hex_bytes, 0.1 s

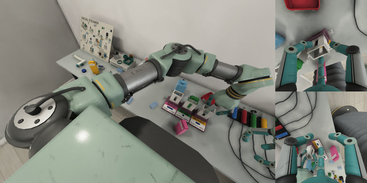R 421 403 46, 0 100 1, -100 0 -8, 48, tips 0 -32 147, 28 16 146, -28 16 147. L 392 491 235, -1 100 0, 82 1 -57, 53, tips 0 35 146, 30 -17 146, -30 -17 146. Base. Camera 602, 0 81 59, 100 0 0

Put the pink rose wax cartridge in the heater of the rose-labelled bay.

7C585F801800800800A948008008008008008008008008007FD7EA7827F78067D69EA800800800800800800800800800800800800
